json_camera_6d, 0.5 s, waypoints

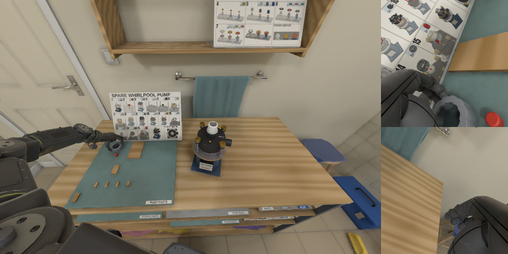R 478 75 265, 0 74 67, 31 -64 71, 81, tips 13 -10 103, 18 89 104, 3 90 105, -11 90 102, -24 88 86. L -435 113 744, 0 74 67, -62 53 -58, 52, tips 13 -7 105, 20 -71 105, 5 -72 105, -8 -34 51, -18 -33 46. Base. Head 18 42. Camera 616, 0 -74 -67
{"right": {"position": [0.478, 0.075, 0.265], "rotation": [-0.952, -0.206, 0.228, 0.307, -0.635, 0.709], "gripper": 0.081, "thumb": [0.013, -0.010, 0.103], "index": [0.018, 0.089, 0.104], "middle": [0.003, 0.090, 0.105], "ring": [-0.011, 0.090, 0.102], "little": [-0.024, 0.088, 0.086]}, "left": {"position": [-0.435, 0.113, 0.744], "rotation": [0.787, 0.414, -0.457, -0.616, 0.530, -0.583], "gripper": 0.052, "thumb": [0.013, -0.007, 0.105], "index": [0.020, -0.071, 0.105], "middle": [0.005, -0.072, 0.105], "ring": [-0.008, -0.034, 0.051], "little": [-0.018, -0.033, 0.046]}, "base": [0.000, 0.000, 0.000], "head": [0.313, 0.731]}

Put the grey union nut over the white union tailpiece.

{"right": {"position": [0.478, 0.075, 0.265], "rotation": [-0.952, -0.206, 0.228, 0.307, -0.636, 0.708], "gripper": 0.081, "thumb": [0.013, -0.010, 0.103], "index": [0.018, 0.089, 0.104], "middle": [0.003, 0.090, 0.105], "ring": [-0.011, 0.090, 0.102], "little": [-0.024, 0.088, 0.086]}, "left": {"position": [-0.408, 0.063, 0.722], "rotation": [0.787, 0.414, -0.457, -0.616, 0.530, -0.583], "gripper": 0.038, "thumb": [0.013, -0.023, 0.104], "index": [0.019, -0.063, 0.105], "middle": [0.005, -0.064, 0.104], "ring": [-0.008, -0.035, 0.048], "little": [-0.018, -0.034, 0.044]}, "base": [0.000, 0.000, 0.000], "head": [0.313, 0.731]}
